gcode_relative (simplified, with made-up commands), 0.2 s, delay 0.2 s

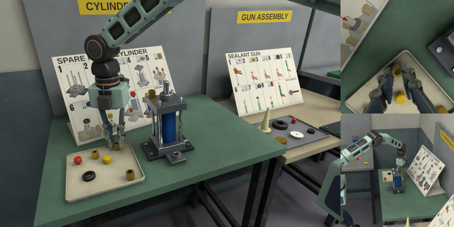R 569 358 37, 0 0 -100, -52 -86 0, 18. Base. Camera -9 458 400, 80 -40 -44, -45 -89 -1

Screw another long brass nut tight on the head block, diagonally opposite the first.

G91 G1 X-6.3 Y-3.3 Z37.9 A0.0 B0.1 C2.4 S12.4
